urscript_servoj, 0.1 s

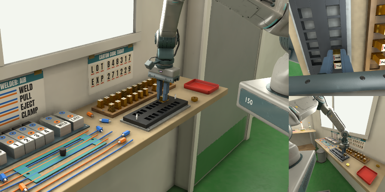R joints 24 57 -45 113 67 40 39, 301 -394 802, 1 0 -100, 48 -88 1, 15. Torso joints 547. Base. Camera 930 763 1329, -40 -84 -37, -91 42 3
servoj([0.4177, 0.9941, -0.7775, 1.9755, 1.1647, 0.7040, 0.6804])
rq_move(220)
set_torso([0.547])
set_base([0.000, 0.000, 0.0000])

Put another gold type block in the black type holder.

servoj([0.4184, 0.9955, -0.7760, 1.9753, 1.1657, 0.7031, 0.6798])
rq_move(255)
set_base([0.000, 0.000, -0.0001])
